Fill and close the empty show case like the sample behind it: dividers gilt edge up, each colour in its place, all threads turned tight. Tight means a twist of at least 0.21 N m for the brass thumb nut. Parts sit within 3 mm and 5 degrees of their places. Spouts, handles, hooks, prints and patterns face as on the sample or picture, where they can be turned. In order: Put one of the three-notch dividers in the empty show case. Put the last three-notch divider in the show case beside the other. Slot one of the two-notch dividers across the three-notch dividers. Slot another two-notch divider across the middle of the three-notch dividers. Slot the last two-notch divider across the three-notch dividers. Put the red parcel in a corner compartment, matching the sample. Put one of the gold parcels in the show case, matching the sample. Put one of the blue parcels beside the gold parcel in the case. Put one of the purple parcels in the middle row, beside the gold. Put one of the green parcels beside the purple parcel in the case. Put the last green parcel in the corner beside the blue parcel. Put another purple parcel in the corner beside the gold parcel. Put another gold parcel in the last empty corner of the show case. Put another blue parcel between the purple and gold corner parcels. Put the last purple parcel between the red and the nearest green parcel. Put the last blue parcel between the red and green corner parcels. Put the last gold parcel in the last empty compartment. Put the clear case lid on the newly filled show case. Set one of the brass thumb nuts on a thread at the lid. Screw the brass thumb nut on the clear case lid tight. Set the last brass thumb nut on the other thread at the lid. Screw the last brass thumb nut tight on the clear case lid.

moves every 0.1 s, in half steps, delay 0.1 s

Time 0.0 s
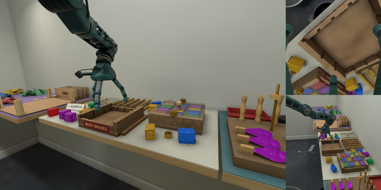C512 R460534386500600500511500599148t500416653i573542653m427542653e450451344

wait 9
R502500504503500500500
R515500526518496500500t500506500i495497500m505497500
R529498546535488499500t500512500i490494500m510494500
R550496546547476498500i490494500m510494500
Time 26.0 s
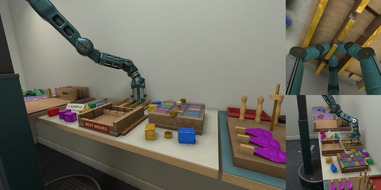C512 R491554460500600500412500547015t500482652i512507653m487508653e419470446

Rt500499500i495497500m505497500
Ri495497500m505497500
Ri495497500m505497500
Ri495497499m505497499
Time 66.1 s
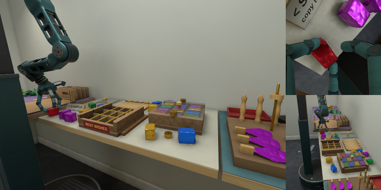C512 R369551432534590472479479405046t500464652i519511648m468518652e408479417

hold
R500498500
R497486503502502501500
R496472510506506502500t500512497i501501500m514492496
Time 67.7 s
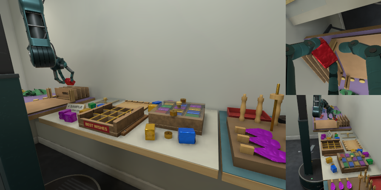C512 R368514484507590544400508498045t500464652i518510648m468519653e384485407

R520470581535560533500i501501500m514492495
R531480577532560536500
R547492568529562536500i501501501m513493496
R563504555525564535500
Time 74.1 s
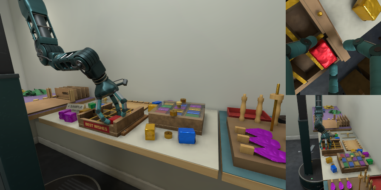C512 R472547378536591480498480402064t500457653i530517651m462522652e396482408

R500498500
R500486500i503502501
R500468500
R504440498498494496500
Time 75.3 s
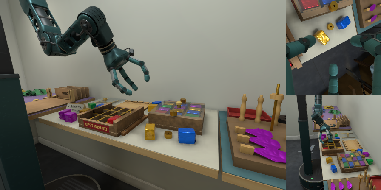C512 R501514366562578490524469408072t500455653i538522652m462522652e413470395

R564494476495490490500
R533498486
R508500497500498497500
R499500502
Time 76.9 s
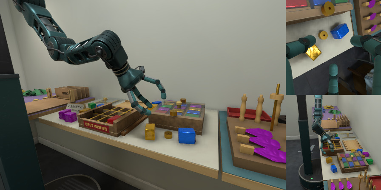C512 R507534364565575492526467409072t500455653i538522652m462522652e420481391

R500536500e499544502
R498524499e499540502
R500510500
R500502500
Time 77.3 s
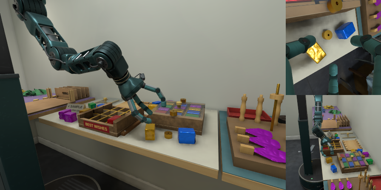C512 R507540364565575492526467409072t500455653i538522652m462522652e420489391

hold
hold
R499506502
R497524500
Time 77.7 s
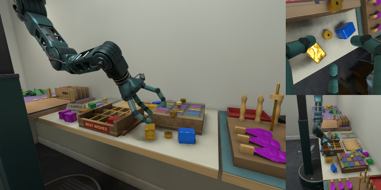C512 R507540364565575492526467409072t500455653i538522652m462522652e420488391

R497542500
R498540499
R500530500t500503500i498499500m501499500
R500522500i496498499m504498499
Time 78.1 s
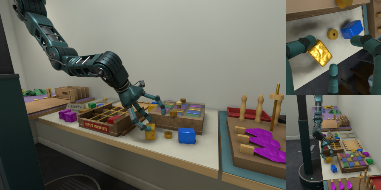C512 R507548364565575492526467409071t500456653i538522652m462522652e420488390

R500520500t500502500i498499500m502499500
Rt500506500i494497500m506497500
R499504502i496498501m504498501
Rt500505500i496498500m504498500
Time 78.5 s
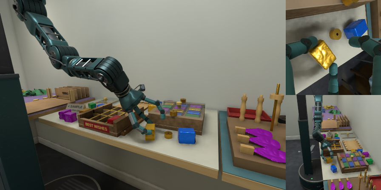C512 R507550364566575492526467409061t500461653i533519652m466519652e421487390

Ri496498500m500500501
Rt500503499i497498499m504498499
R500500500t500507498i492495497m509495497
Rt500511497i488493496m515491495
R500496500t500511497i489493496m515491495
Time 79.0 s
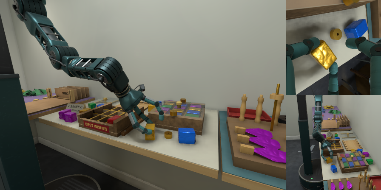C512 R507550364565575492526467409054t500463652i527516651m468519652e421487390

R500484500t500512497i492495498m515491496
R499466502t500513497
R492438512499504502500
R481420528500508503500t500512497
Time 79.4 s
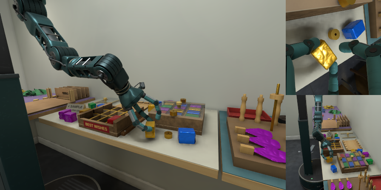C512 R507545364565575491526467409045t500464652i517510648m468518652e419490392

R464422551502512501500
R450436570502514501500t500510497i501501500m514492495
R438454584500516503500i502501501m514492496
R433470593500518503500m513493496
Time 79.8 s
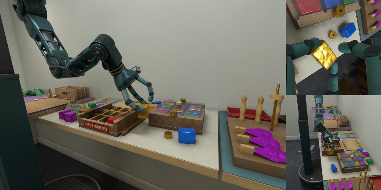C512 R496529379562577484516468407046t500464652i518510648m468518652e409501402

R431486594502520501500
R430496596500520500500m514492496
R429504597500518500500
R430510596500516500500
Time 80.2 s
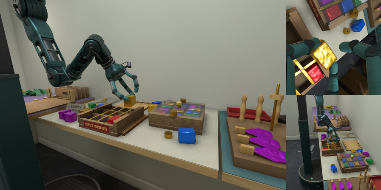C512 R483527396559577476504468406046t500464652i519511649m468518652e394510417

R431520594500516500500
R437532588500514500500
R452544564501510498500
R472550539501506498500
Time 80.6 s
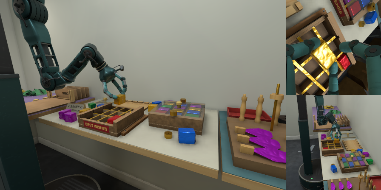C512 R469532416556577470494467406046t500464652i519511649m468518652e376514425

R487534518500504500500
R496512505
hold
hold
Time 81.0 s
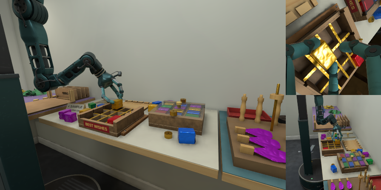C512 R466538419556577468491467406046t500464652i519511649m468518652e372515426

R500502500500498500500
R502504501501496498500
R500508500
R500514500
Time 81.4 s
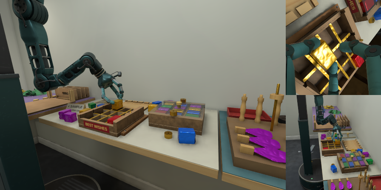C512 R466539419557577470492468406046t500464652i519511649m468518652e371515426

R500518500
R500520500
R500522500
R500520500
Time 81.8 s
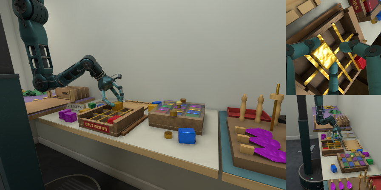C512 R466543419557577470492468406046t500464652i519511649m468518652e370515426

R500518500
R500514500
R500508500
hold
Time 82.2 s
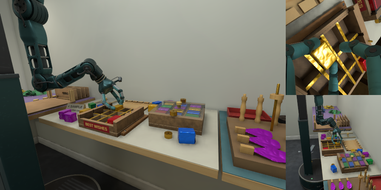C512 R466546419557577470492468406046t500464652i519511649m468518652e369515426

hold
Rt500508498m510495497
Rt500503499m504498499
Rt500499500m499500500
Rt500499500i501501500
Rt500498500i502501500m499501500
Rt500498500i503502500m498501500
Rt500494500i508505501m495503500
Ri513508502m495503500
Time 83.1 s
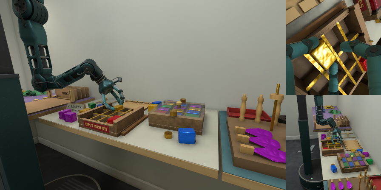C512 R466546419557577470492468406052t500461652i521512649m466520653e369515426

Ri513507503m498501500
R500502500t500497500i510506502m499501500
R500500500t500497500
R500488500
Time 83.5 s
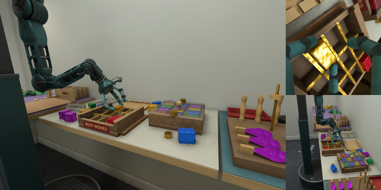C512 R466546419557576470492468406066t500457652i534520652m463521652e369515426

R504474501499502502500
R526460512500506503500t500501500m501499500
R554456526503510503500t500500501i503502500m498501500
R578468539505516504500t500501500i503502501
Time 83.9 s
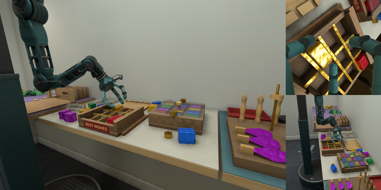C512 R472539422554578468489469406069t500455652i536521652m463521652e378514426

R594480547506522505500
R601490551508526507500
R601494551506528505500t500499500
R600498550505528504500t500499500
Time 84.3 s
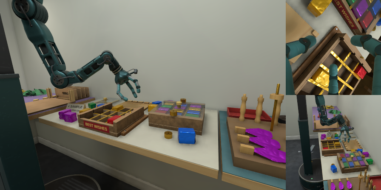C512 R490536431545581463475472407072t500456652i539522653m461522652e402508430

R600502550505528504500
R601504548505526504500
R597508547503522503500
R578516539502516501500
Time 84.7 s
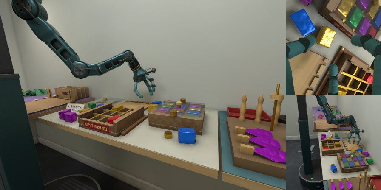C512 R512537441534584457457472414073t500455652i539522653m461522652e424494438

R556522527501510498500
R526516512501504498500
R507506501
hold
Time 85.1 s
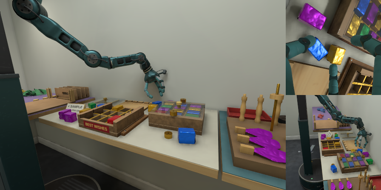C512 R522540446530584454451472417073t500455652i539522653m461522652e432486442

hold
hold
hold
R499522502
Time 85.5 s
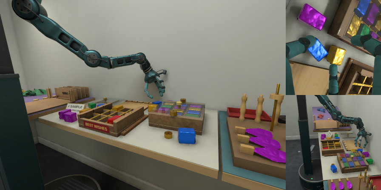C512 R522540446530584455452473417073t500455652i539522653m461522652e431486441

R499542502500502500500
R500540503
R502528501t500503500i498499500m502499500
R500524500i495497499m504498500
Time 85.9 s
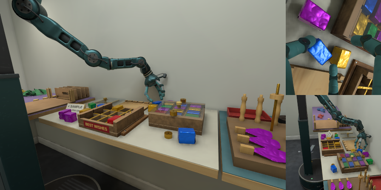C512 R522547446530584454451473417073t500455652i539522653m461522652e432485442

R498520499t500502500i498499500m502499500
R500510500t500503499i495497499m504498499
Rt500501500i501501500m499500500
hold
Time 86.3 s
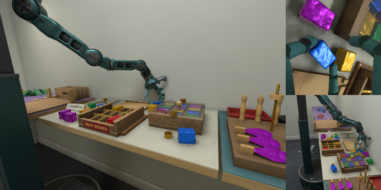C512 R522551446530584455451473417066t500459652i535520652m464521652e433484442

Rt500502500i498499500m502499500
Rt500504500i496498500m504498500
Rt500505500
Rt500504500i496498500m504498500
Rt500499500i496498500m500500501
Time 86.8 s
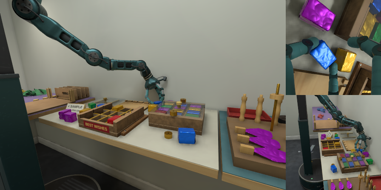C512 R522551446530584455451473417059t500462652i532519652m466519652e433484442

Rt500502500i498499500m503499500
Rt500506499i494496498m508495498
Rt500511497i489494496m513492495
R500498500t500512497i488493496m514492495
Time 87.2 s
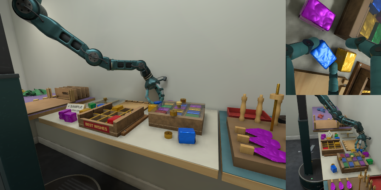C512 R522551446530584455451473417054t500463652i528516651m467519653e433484442

R498486499t500513497i491495497m515491496
R497468497500498500500
R487442491502492501500
R473422479502486501500m515491495
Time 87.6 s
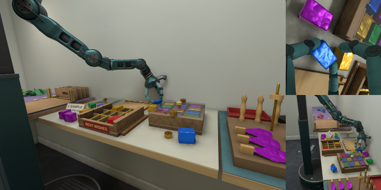C512 R521546446531584455452473416045t500464652i517510648m468519653e430488441

R451424462502482501500
R430440447500478503500t500510497i501501501m514492496
R415462434500474503500m513492496
R409480428500472503500i502501501
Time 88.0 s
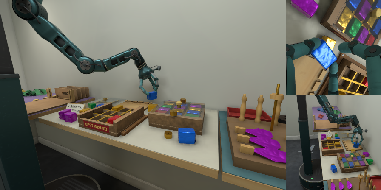C512 R509531437536585461466474410045t500464652i517510648m468519653e418499432

R407494430500474503500m513493496
R407504430500474503500t500509497
R409516428499476502500
R415526434500478500500t500510497
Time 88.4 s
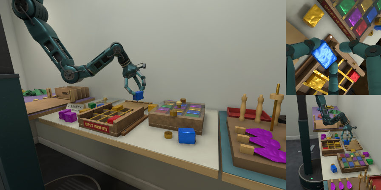C512 R490530422543585470485474405046t500464652i519511649m468519653e401508424

R436536452500484500500t500511497i499499499m514492495
R458542469499490502500t500512497i498499499m515491495
R482530487
R495512496
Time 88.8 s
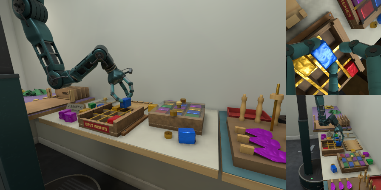C512 R477538413546585475495474404046t500464652i518510648m468518652e391512422

hold
hold
R500502500
R500504500500498500500
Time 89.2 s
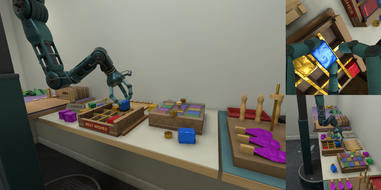C512 R477539413546585474495474404045t500464652i517510648m468518652e391512422

R500508500
R500514500t500511497i501500500m514492495
R500518500
R498520499
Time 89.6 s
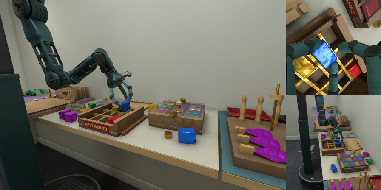C512 R477541413546585475496474404045t500464652i517510648m468518652e390512422

R498522499
R500520500
R500518500
R500516500t500512497i499499500m515491495
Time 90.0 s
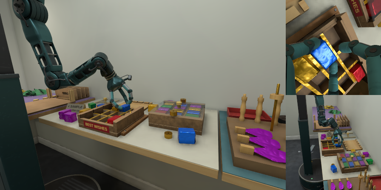C512 R477545413546585475496474404046t500464652i518510648m468518652e388512422

hold
hold
hold
Rt500509498m511494497
Rt500503499m504498499
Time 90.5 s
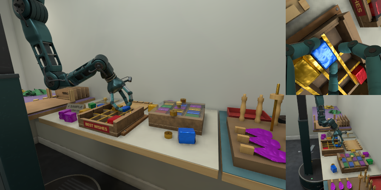C512 R477547413546585475496474404046t500463652i517510648m467519652e388512422

Rt500499500i501500500m499500500
Rt500499500i502501500
Rt500498500i503501500m499501500
Rt500498500i503502500m498501500
Rt500494500i508504502m495503500
Ri514508503m495503500
Ri514508504m497502500
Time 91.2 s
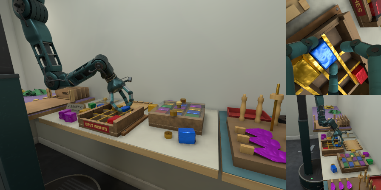C512 R477547413546585475496474404057t500459652i524514650m464521652e388512422

hold
R502496501i506503501
R500468500498500496500t500498500
R500432500498500490500t500499500i502501500m501500500
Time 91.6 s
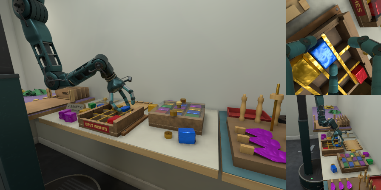C512 R477542413548584474495473404069t500456652i535520652m462522652e388512422

R497404500499500483500t500502500m502499500
R494388500497500479500
R492380501498500477500
R490384502498500477500
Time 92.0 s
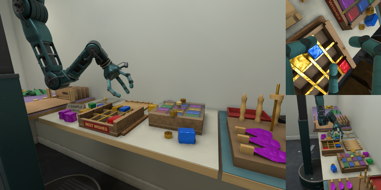C512 R476521413559577474492473404067t500458652i535520652m464521652e390512422

R486404501497502482500
R482430503498502490500
R487460502498500496500
hold
